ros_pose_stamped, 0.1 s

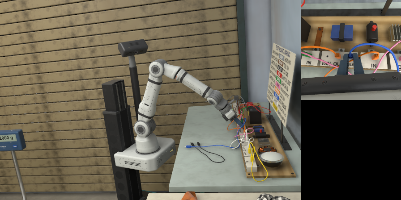R 649 109 892, 55 29 -79, 46 -89 0, 11. Base. Camera 1146 -1566 1534, -53 81 -25, 85 51 -12
pose: {position: {x: 0.6493, y: 0.1091, z: 0.8919}, orientation: {x: -0.918, y: -0.222, z: -0.318, w: 0.079}}
gripper: {position: 0.0108}
base: {forward: 0.0000, left: 0.0000, turn_left: 0.000}

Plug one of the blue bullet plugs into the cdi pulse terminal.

pose: {position: {x: 0.6493, y: 0.1091, z: 0.8848}, orientation: {x: -0.919, y: -0.222, z: -0.317, w: 0.079}}
gripper: {position: 0.0000}
base: {forward: 0.0002, left: 0.0000, turn_left: 0.000}
